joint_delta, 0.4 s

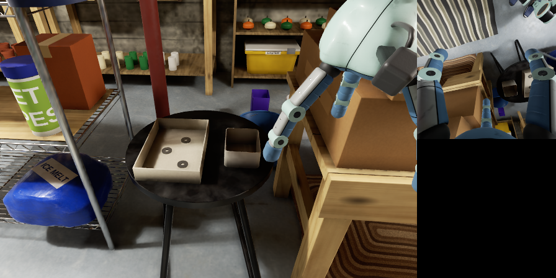R joints 21 24 100 5 46 -114, 448 -175 873, 0 0 -100, 0 100 0, 142, tips 0 -82 147, 71 41 147, -71 41 147. Torso joints 205. Camera 179 -267 1051, 51 63 -58, 77 -64 -1

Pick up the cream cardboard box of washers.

R500496497505499497500 T457
